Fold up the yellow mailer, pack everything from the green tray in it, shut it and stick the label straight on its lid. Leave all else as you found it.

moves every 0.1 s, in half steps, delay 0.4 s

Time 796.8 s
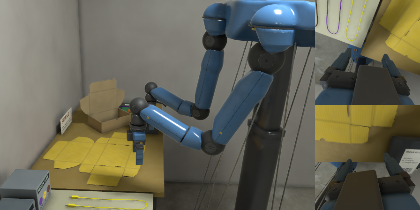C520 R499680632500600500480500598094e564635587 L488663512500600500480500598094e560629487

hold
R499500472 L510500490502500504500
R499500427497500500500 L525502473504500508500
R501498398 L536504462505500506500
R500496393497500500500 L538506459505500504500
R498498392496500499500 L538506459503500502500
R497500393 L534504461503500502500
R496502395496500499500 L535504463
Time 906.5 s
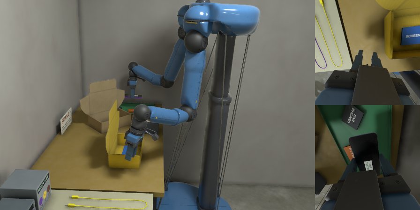C520 R465679765500600500498500600068e526633718 L478677535478597500533508594029e548639588

R538498399498472499500
R525498396498470499500
R516500395500468500500
R513500392500468500500
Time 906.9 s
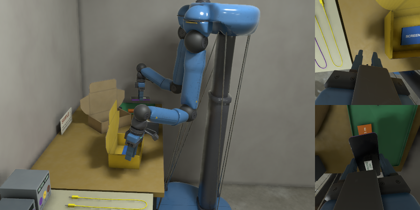C520 R480678748499600500482499598068e542638705 L478677535478597500533508594029e548639588

R510500393498468499500
R507500393498466499500
R508500392498466499500
R508500392498468499500
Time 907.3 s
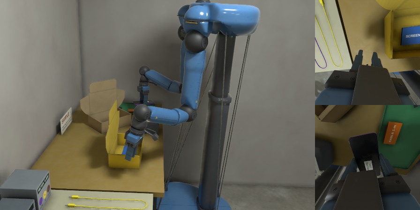C520 R486678725500600501460499592068e557639696 L478677535478597500533508594029e548639588

R507502393497468500500
R507500393497466500500
R508500392498466499500
R507500390498468499500
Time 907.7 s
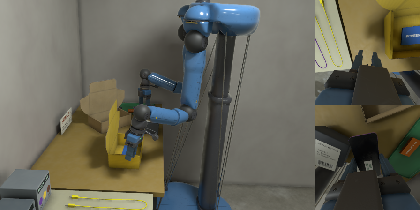C520 R488677701500600501438499579068e565638698 L478677535478597500533508594029e548639588

R507500390497468500500
R506500392497468500500
R501500391500468500500
R497500390500470500500
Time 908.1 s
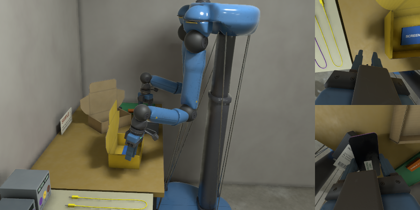C520 R490678677500600501421500561068e564638703 L478677535478597500533508594029e548639588

R490500390498474499500
R483502392498476499500
R476502392498478499500
R469502395497482500500
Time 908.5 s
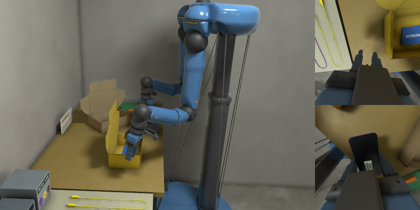C520 R491678654500600501408499540068e554639701 L478677535478597500533508594029e548639588

R465502397497484500500
R461502399500486500500
R458502399500486500500
R458502399497486500500
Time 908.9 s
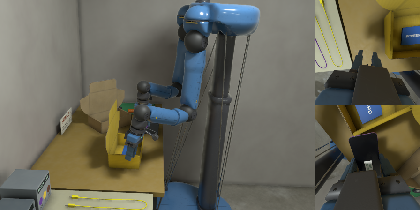C520 R487679630500600501403500523068e542638689 L478677535478597500533508594029e548639588

R458502399497486500500
R458502402499488502500
R472500434499492502500
R489498474
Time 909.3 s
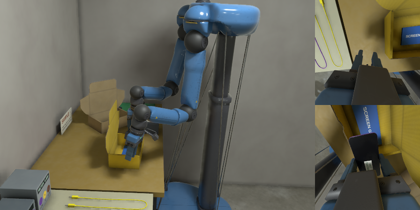C520 R479680608500600501401500512068e530632672 L478677535478597500533508594029e548639588

hold
hold
hold
hold
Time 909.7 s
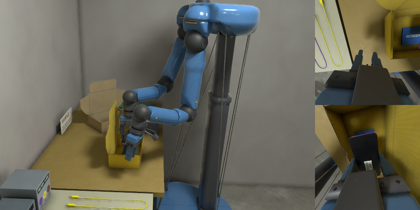C520 R472681591500600501400500505068e520622656 L478678534478597500533508594029e548639588

hold
R498498499
R498498499
hold
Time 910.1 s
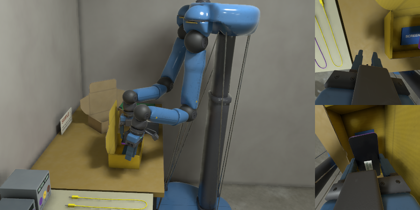C520 R472680592500600500400500505068e520622656 L478677535478597500533508594029e548639588

hold
R500524500
R500548500
R502558501
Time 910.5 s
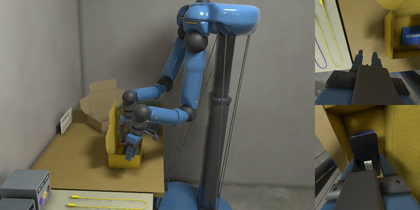C520 R472680591500600500400500505068e519622656 L478677535478597500533508594029e548639588

R500556500
R500556500
R502552501
R502540501
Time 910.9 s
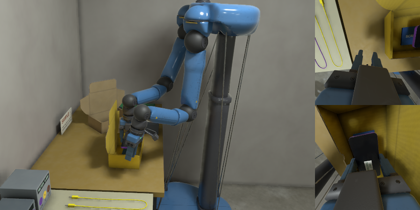C520 R472687591500600500400500505068e519621655 L478677535478597500533508594029e548639588

R500526500500500500513
R500512500
hold
hold
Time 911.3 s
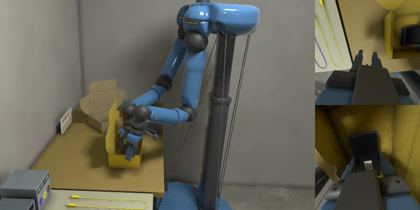C520 R472700591500600500400500505068e518620654 L478677535478597500533508594029e548639588

hold
hold
hold
hold
hold
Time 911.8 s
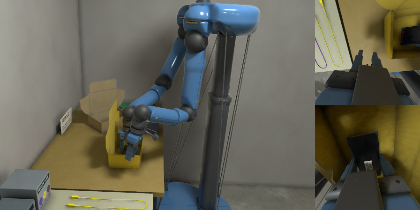C520 R472702591500600500400500505068e517618652 L478677535478597500533508594029e548639588

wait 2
R500454500
R502410501
R508398513
R515410531500498500504
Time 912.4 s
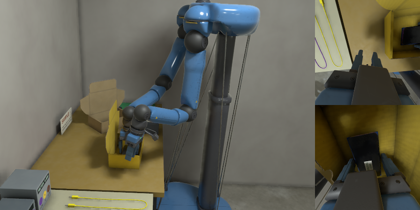C520 R472702591500600500400500505081e517618652 L478677535478597500533508594029e548639588

R526444562
R537476587501498498507
R540492600
R542496601501498498507
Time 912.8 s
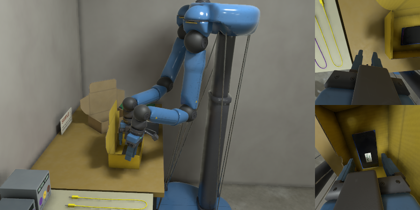C520 R472687592500600500400500505081e520622657 L478677535478597500533508594029e548639588

R544496602
R541496603
R535496603502498501500
R528496606502496501503
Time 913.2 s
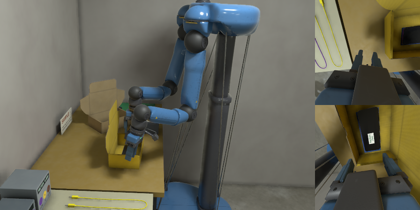C520 R479679609500600500400500503088e529632671 L478677535478597500533508594029e548639588

R520498607501496498500
R512498608501496498500
R504498608501496498500
R497500608503496500500
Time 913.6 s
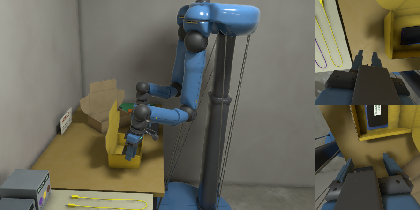C520 R488678634499600500400499501093e544638692 L478677535478597500533508594029e548639588

R493500607502494501500
R490500607502494501500
R487500608503494500500
R487500608
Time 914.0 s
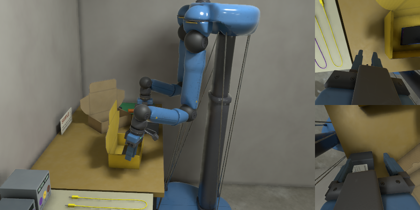C520 R490678655500600499400500499093e553639700 L478677535478597500533508594029e548639588

R487500608502496501500
R484500608502494501500
R484500608502494501500
R484500608503494500500
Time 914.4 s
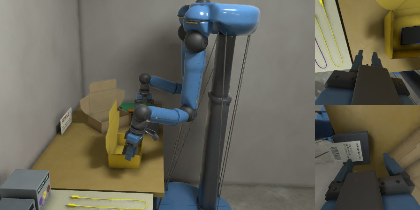C520 R488677678500600500400500494093e562638702 L478677535478597500533508594029e548639588

R480500607503494500500
R476500607
R467500605500496500500
R459500602
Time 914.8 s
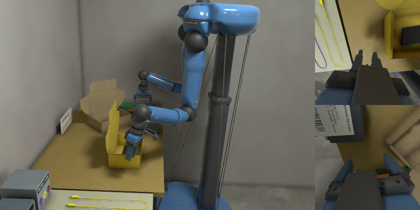C520 R485677702500600499400500490093e562638698 L478677535478597500533508594029e548639588

R452500599503498500500
R446502592503498500500
R450522577
R459540559502498501500
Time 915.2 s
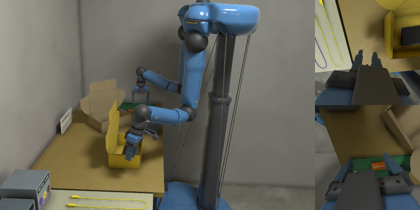C520 R479678725500600499401500487093e552639698 L478677535478597500533508594029e548639588

R478530533
hold
R500500500
hold
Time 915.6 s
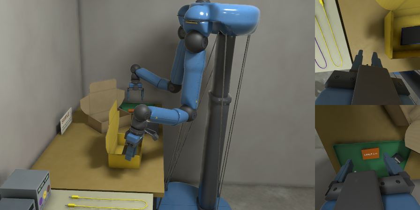C520 R468680744500600499401500485093e537637707 L478677535478597500533508594029e548639588

R500500500500504500497
R499506502500526500500
R499512502500548500500
R502514501500558500500
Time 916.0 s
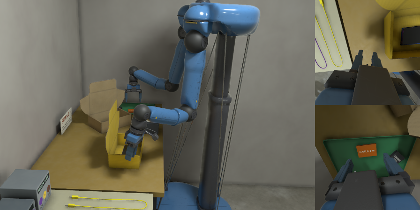C520 R465684748500600500401500485093e534637709 L478677535478597500533508594029e548639588

R502514501500560500497
R502514501500560500500
R500514503500560500497
R500512503500560500500
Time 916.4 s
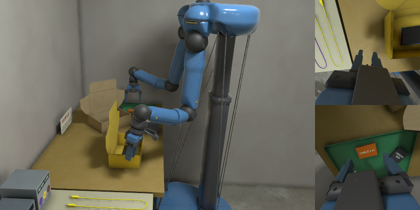C520 R465685749500600500400500504090e534637709 L478677535478597500533508594029e548639588

R499512502500560500497
R502514501500560500500
R502514501500560500497
R502514501500560500500
